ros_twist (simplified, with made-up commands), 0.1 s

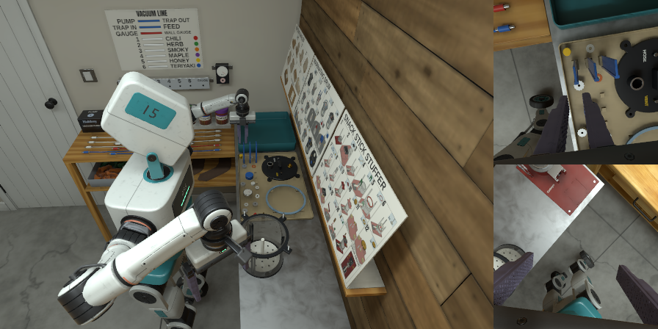R 359 -338 1294, 0 0 -100, -72 -70 0, 128. L 264 582 1034, 0 -2 -100, 98 18 0, 22. Base. Camera 481 -702 1997, -11 75 -66, 99 15 -1

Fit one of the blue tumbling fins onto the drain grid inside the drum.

right_twist: {linear: {x: 0.000, y: 0.000, z: 0.000}, angular: {x: 0.00, y: 0.00, z: 0.00}}
right_gripper: {position: 0.128}
left_twist: {linear: {x: -0.014, y: 0.096, z: -0.009}, angular: {x: 0.00, y: 0.00, z: 0.00}}
left_gripper: {position: 0.022}
cmd_vel: {linear: {x: 0.000, y: 0.000}, angular: {z: 0.00}}
